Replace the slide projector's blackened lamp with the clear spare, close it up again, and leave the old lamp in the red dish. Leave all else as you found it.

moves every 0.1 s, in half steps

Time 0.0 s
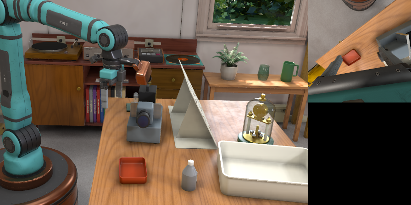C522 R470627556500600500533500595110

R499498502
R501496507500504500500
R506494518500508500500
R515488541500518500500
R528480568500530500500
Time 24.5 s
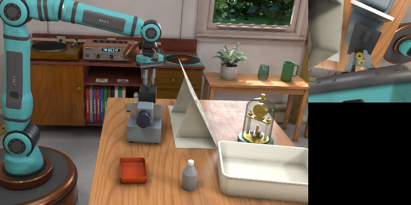C522 R503634629500600500417500444023

R498498499500358500500
R498496499500380500500
R498494499500418500500
R498492499500452500500
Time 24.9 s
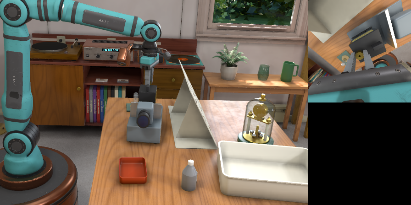C522 R503634629500600500471500404023

hold
hold
hold
hold
R496494498
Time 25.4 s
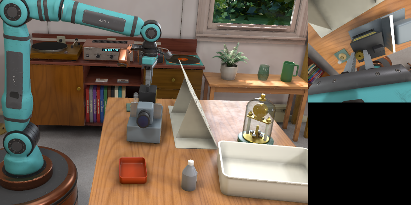C522 R503634629500600500480500402023

R496496498500500500510
R496498498
hold
R498500499
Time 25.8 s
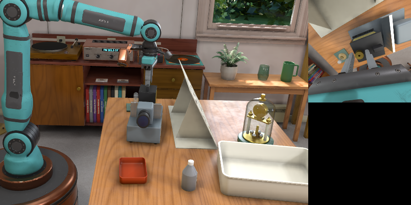C522 R503634628500600500480500402033

hold
hold
R498498499501524498500
R498498499501550498500
R498498499500590500500
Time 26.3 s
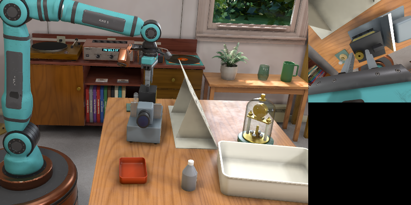C522 R503634628500600500472500404033

R498498499500620500500
R498498499500642500500
R498498499500652500500
R498498499501656498500
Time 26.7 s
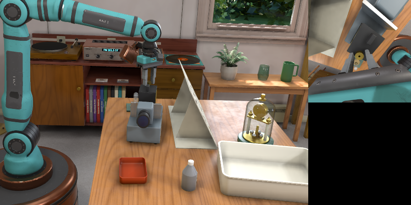C522 R503634628500600500419500441033

R498498499501658498500
R498498499501658498500
R498496499501658498500
R498496499501658498500
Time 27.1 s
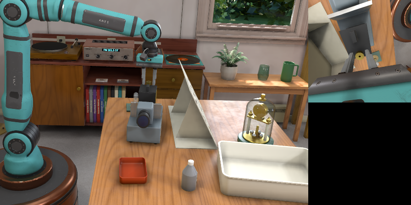C522 R503634628500600500402500519033

R498496499501658498500
R497498501501658498500
R497498501501658498500
R497498501500658500500
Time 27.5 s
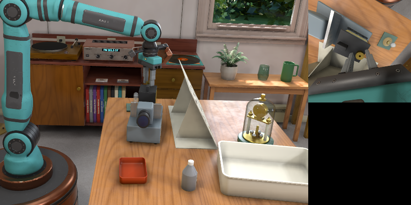C522 R503634628500600500447500585033

R496498498500658500500
R498498499500658500500
R498498499501658498500
R498498499501660498500
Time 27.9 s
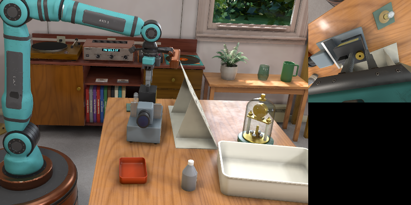C522 R503634628500600500526500596033

R498496499501660498500
R496496498500658500500
R498496499500658500500
R497498501500658500500
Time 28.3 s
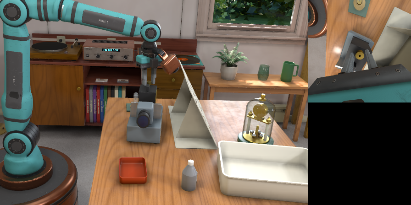C522 R503634628500600500589500546033

R497498501500654500500
R497498501500636500500
R498498499500610500482
R498498499500572500500
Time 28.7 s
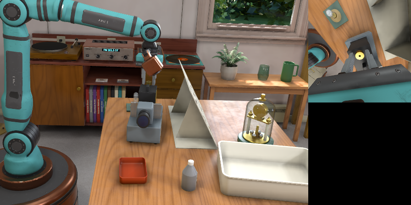C522 R503634628501600500596500474025

hold
hold
hold
hold
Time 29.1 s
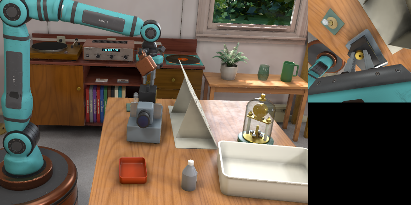C522 R503634628500600500591500458023

hold
R498498499500476500500
R498498499500450500500
R498498499500410500500
R499498497500380500500
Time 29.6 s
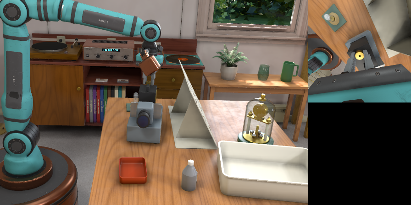C522 R503634628500600500597500476023

R499498497500358500500
R499498497498348499500
R498498499498344499500
R498498499498342499500
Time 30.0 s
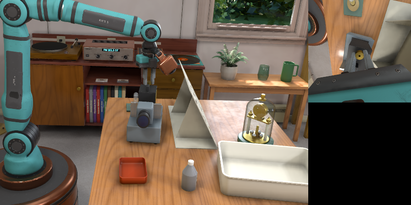C522 R503634629500600500587500549023

R498498499498342499500
R498498499498342499500
R498498499498342499500
R498498499498342499500
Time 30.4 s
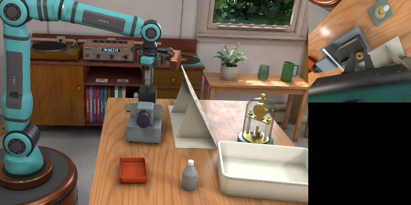C522 R503634629500600500524500597023

R498498499498342499500
R498498499498342499500
R498498499498342499500
R498498499498342499500
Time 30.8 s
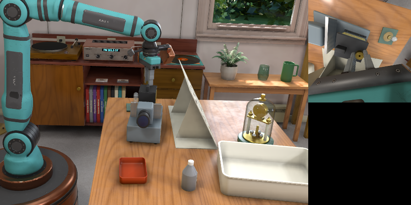C522 R503634629500600500454500589023

R498498499498342499500
R498498499498342499500
R498498499498342499500
R498498499500342500500
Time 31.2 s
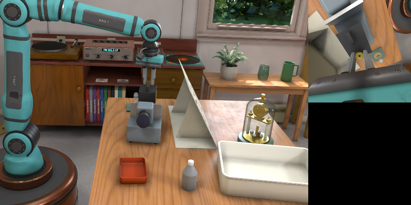C522 R503634629500600500401500516023

R498498499500342500500
R496498498500342500500
R496498498500342500500
R496498498498344499500
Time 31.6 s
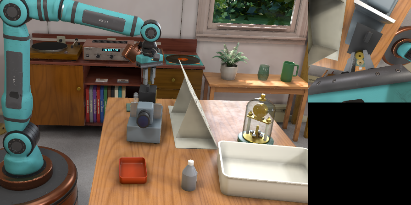C522 R503634629500600500421500439023

R496498498498364499500
R498496499498390499500
R498494499500430500500
R498492499500462500500
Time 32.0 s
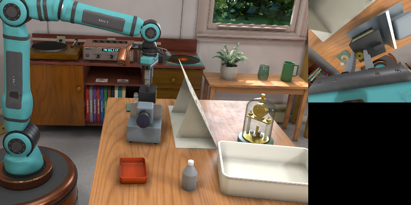C522 R503634629500600500473500404023

R497492501500484500500
hold
hold
R498496499
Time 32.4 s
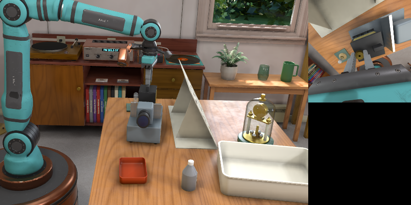C522 R503633629500600500480500402023

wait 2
R498484499
R494470498500502500500
R482460490500506500500
R466458477500514500500
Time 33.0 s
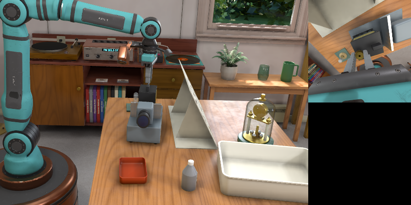C522 R503630628500600500479500402023

R438476456500528500500
R412496437500542500500
R392522422500552500500
R381538417500556500500
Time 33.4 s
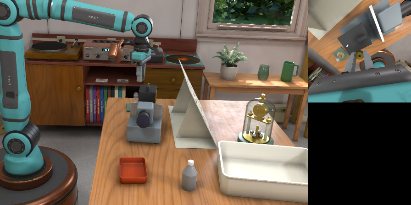C522 R492628621500600500462500407023

R383560418500554500500
R389580423500552500500
R403602431499546502500
R416620441499538502500
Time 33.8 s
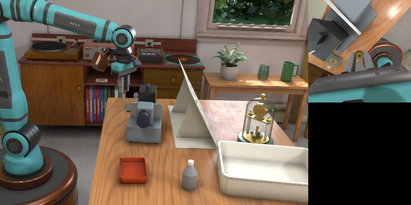C522 R475639609501600501438501421023

R434634455499530502500
R449644466498522499500
R464646476498516499500
R474642485498512499500
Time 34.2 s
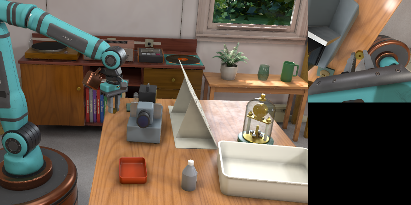C522 R467660603500600500428500431023

R484620491
R491592496
R496562500
R497540501
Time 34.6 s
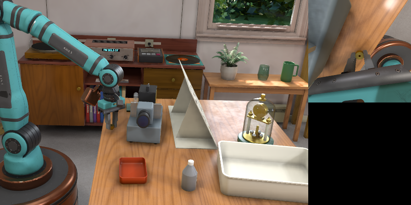C522 R465677601500600500426500433023

hold
hold
hold
hold
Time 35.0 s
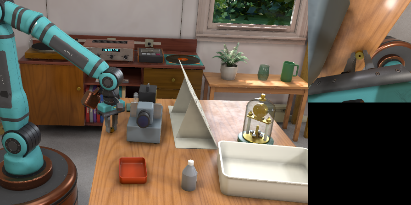C522 R465679602500600500426500433023

R498502499500500500510
hold
hold
hold
R499490502
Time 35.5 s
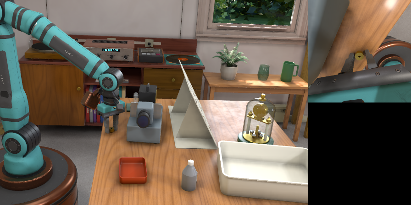C522 R465680601500600500426500433033

R499478502
R499454502
R500422500
R504392502500504500500
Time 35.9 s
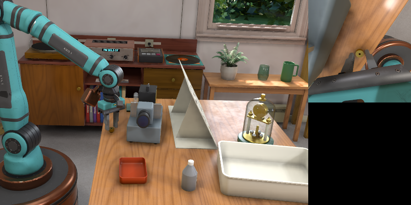C522 R465675602500600500426500433033

R509368504500506500500
R518356508500512500500
R529350512500518500500
R543354516500528500497
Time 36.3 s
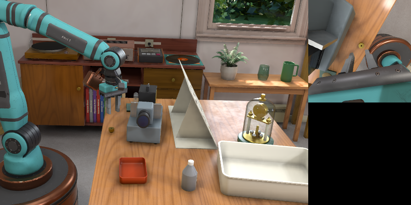C522 R467655602500600499423500437033

R560360523500538500500
R579374529500550500500
R600390536500562500500
R616410540501572498500
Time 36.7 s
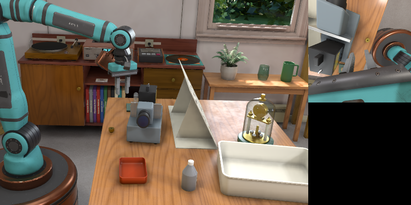C522 R478635606500600499410499455030

R625426544501578498500
R618446543501574498500
R605464540503566499500
R579486529501548498500
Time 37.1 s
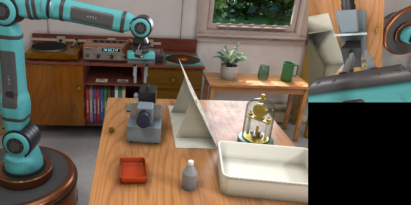C522 R496626612500600499400500492030

R549504518501530498500
R525514508
hold
R502506501500502500500
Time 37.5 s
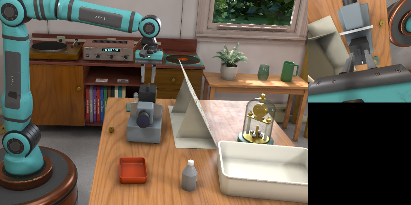C522 R502627614500600500400500505030

hold
hold
hold
R498506499
R498518499
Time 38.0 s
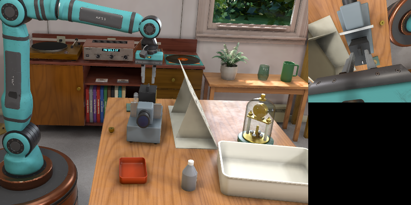C522 R502627615500600499400500506030

R497530501500502500500
R497538501
R497538501
R498532499
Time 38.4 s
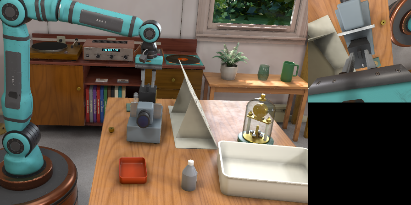C522 R502632615500600499400500507030

R498520499
hold
hold
R497498501501500498470
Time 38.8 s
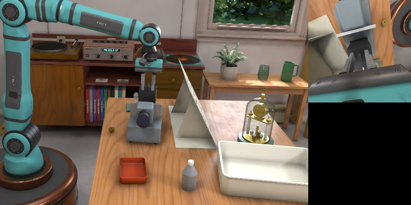C522 R502635615500600499400500507030

hold
hold
hold
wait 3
R498484499
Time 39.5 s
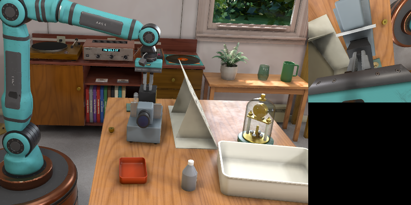C522 R502635615500600500400500507012

R498470499
R498442499
R496420498
R497400501
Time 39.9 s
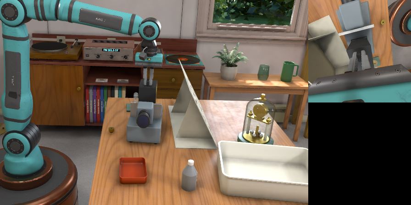C522 R502627615500600500400500507012

R496390500
R497386501
R496390500
R491406501
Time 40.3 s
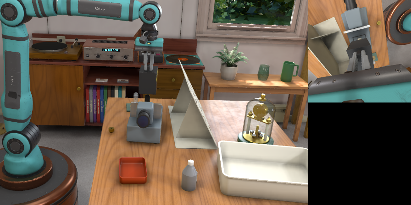C522 R502611615500600500400500507012

R480428502
R451456508
R419480511
R392502515
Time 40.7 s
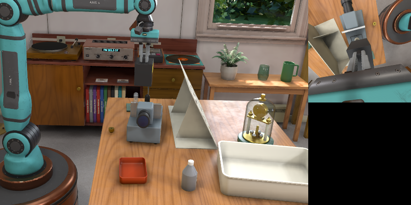C522 R495605616500600500400500507012

R377524518
R384556518
R398588516
R419616511
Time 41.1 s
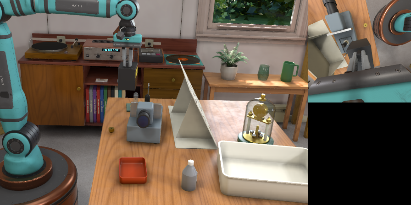C522 R478613618501600499400501507012

R440634509
R456642505
R470646505
R480644502
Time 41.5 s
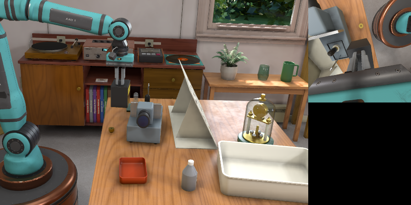C522 R472635619500600500400500507012

R486636503
R491612501500498500500
R493584501
R496556500
